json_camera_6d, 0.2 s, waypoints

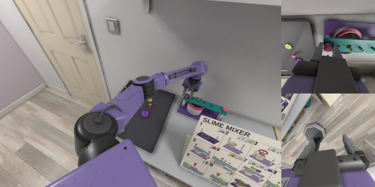R 452 456 127, 0 69 72, 53 61 -59, 94. L 309 10 808, 0 69 72, 79 44 -42, 35. Base. Head 58 46. Camera 711, 0 -69 -72
{"right": {"position": [0.452, 0.456, 0.127], "rotation": [0.848, -0.383, 0.366, 0.530, 0.613, -0.586], "gripper": 0.094}, "left": {"position": [0.309, 0.010, 0.808], "rotation": [0.607, -0.572, 0.552, 0.795, 0.440, -0.418], "gripper": 0.035}, "base": [0.000, 0.000, 0.000], "head": [1.013, 0.808]}

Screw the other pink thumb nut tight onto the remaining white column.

{"right": {"position": [0.451, 0.456, 0.127], "rotation": [0.848, -0.384, 0.366, 0.530, 0.613, -0.586], "gripper": 0.094}, "left": {"position": [0.308, 0.010, 0.808], "rotation": [0.059, -0.719, 0.693, 0.998, 0.044, -0.039], "gripper": 0.035}, "base": [0.000, 0.000, 0.000], "head": [1.011, 0.808]}
